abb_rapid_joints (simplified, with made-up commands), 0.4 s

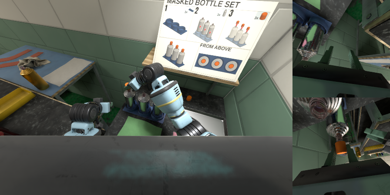R joints 44 -8 -31 90 33 -83 -21, 502 104 227, 32 64 -70, -90 44 -1, 32. L joints 6 2 -5 132 -2 -87 4, 422 235 155, 70 0 -72, 0 100 0, 50. Torso joints 519. Base. Camera 84 0 638, 63 0 -78, 0 -100 0
T_ROB_R: MoveAbsJ [44.2,-8.5,-30.6,90.2,32.6,-83.1,-20.9], v10, fine, tool0;
T_ROB_R: g_MoveTo 31.8;
T_ROB_L: MoveAbsJ [5.8,2.0,-4.5,131.9,-1.8,-86.7,4.4], v10, fine, tool0;
T_ROB_L: g_MoveTo 49.6;
Set_torso [519.3];
Set_base [0.0,0.0,0.0];

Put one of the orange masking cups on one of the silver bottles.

T_ROB_R: MoveAbsJ [43.3,-8.0,-30.7,90.1,32.6,-82.1,-21.5], v30, fine, tool0;
T_ROB_R: g_MoveTo 28.4;
Set_base [-0.2,0.1,0.0];
